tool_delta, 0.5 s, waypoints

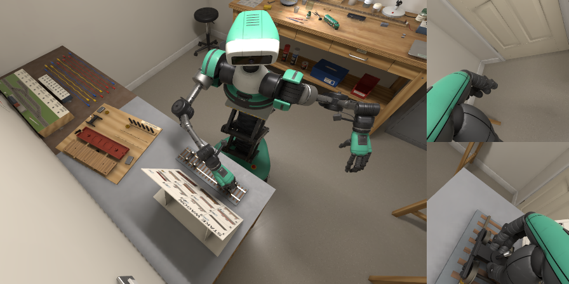R 18 933 371, 2 100 -2, 75 -3 -66, 13, tips 15 33 124, 23 61 125, 6 62 125, -10 43 56, -22 41 51. L 530 797 420, 0 100 1, 7 -1 100, 96, tips 15 12 123, 21 -106 124, 4 -106 125, -13 -107 122, -28 -104 102. Base. Camera 1826, -5 84 55, 100 5 0

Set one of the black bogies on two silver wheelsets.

R500500500500500501503t500498500i500502500m500502500r500500499l501499501 L500500500
